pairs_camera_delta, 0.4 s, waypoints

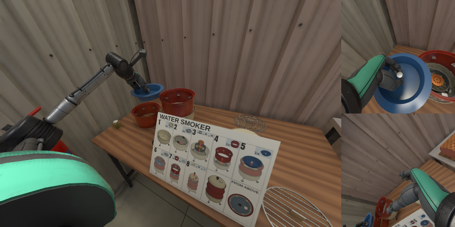R 319 -95 161, -51 -29 81, 86 -21 46, 96, tips 15 -12 123, 21 106 124, 4 106 125, -13 107 122, -28 104 102. L -127 -123 618, 46 65 60, 32 51 -80, 14, tips 15 -31 124, 23 -60 125, 6 -60 125, -10 -42 56, -22 -42 51. Base. Head 35 26. Camera 527, -10 -82 -56

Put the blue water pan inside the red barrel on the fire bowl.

R: position x=+0 y=+0 z=+0 | L: position x=+120 y=-79 z=-13 rotation rx=+2.0 ry=+13.4 rz=+8.3 grip=-14 thumb thumb_x=+2 thumb_y=-21 thumb_z=-8 index index_x=-2 index_y=+10 index_z=-4 middle middle_x=+0 middle_y=+9 middle_z=-5 ring ring_x=+0 ring_y=+0 ring_z=+0 little little_x=+0 little_y=+0 little_z=+0 | base forward=+0 left=+0 turn_left=+0.0
